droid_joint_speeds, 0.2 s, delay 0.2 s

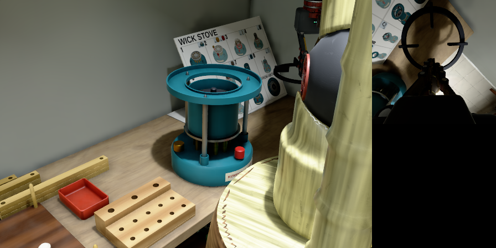R joints 63 28 27 76 0 48 -12, 331 -588 181, 0 -1 -100, -77 -64 1, 5. Torso joints 273. Camera -80 435 564, 57 -68 -46, -77 -64 -1

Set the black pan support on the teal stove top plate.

[-0.19, -0.47, 0.05, 0.41, 0.00, 0.01, 0.19, 1.00, 0.000]
